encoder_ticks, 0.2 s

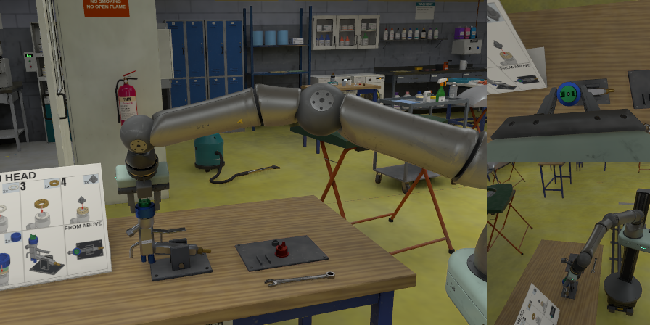R joints 20 66 32 42 120 -70 81, 780 -223 1025, 16 -47 -87, -95 -32 0, 45. Torso joints 591. Base. Camera 490 720 1383, 5 -96 -26, -100 -5 -2
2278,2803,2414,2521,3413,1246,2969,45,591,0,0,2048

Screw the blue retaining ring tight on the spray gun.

2236,2859,2400,2391,3422,1164,3001,35,591,0,0,2048
